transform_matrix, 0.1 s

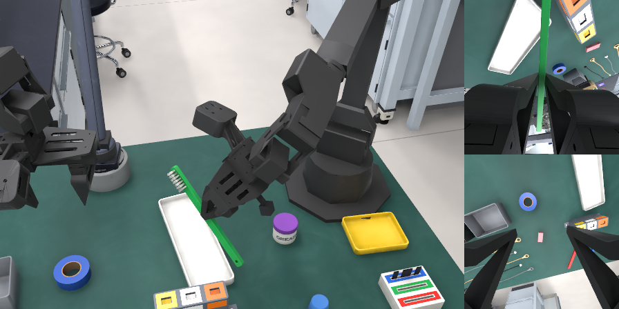R 283 6 215, -3 7 -100, 6 100 7, 66. L 258 206 154, -14 -57 -81, 80 -55 25, 7. Camera 749 205 679, -76 6 -65, 7 100 0
right matrix: -0.998 0.058 -0.030 0.283 0.056 0.996 0.067 0.006 0.034 0.065 -0.997 0.215; gripper: 0.066
left matrix: 0.589 0.795 -0.142 0.258 0.605 -0.551 -0.574 0.206 -0.535 0.252 -0.806 0.154; gripper: 0.007

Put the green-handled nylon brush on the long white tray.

right matrix: -0.998 0.059 -0.030 0.282 0.056 0.996 0.066 0.006 0.034 0.064 -0.997 0.216
left matrix: 0.667 0.735 -0.127 0.245 0.606 -0.633 -0.481 0.203 -0.434 0.244 -0.867 0.142; gripper: 0.002
